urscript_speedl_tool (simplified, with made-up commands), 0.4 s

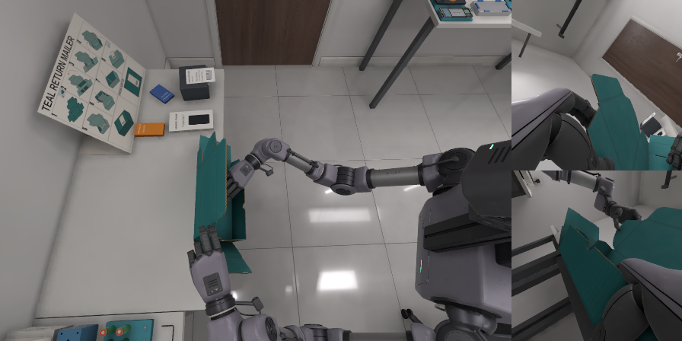R -84 884 298, -71 59 -39, -17 -68 -72, 96, tips 16 -9 123, 26 105 124, 5 107 125, -16 107 122, -39 101 104. L -96 650 98, -34 58 74, 10 80 -59, 46, tips 16 -16 124, 23 -77 125, 5 -77 126, -11 -40 66, -27 -38 60. Base. Camera 1667, 3 91 40, 100 -3 0

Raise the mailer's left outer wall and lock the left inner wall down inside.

right: speedl(in_tool([0.000, 0.000, 0.000, 0.00, 0.00, 0.00]), a=5)
right: rq_move(33)
right: set_thumb([0.000, 0.000, 0.000])
right: set_index([0.000, 0.000, 0.000])
right: set_middle([0.000, 0.000, 0.000])
right: set_ring([0.000, 0.000, 0.000])
right: set_little([0.000, 0.000, 0.000])
left: speedl(in_tool([-0.006, -0.003, 0.002, -0.07, 0.16, 0.15]), a=5)
left: rq_move(138)
left: set_thumb([-0.003, 0.000, 0.001])
left: set_index([0.000, 0.000, 0.000])
left: set_middle([0.000, 0.000, 0.000])
left: set_ring([0.000, 0.000, 0.000])
left: set_little([0.000, 0.000, 0.000])
set_base([0.000, 0.000, 0.000])
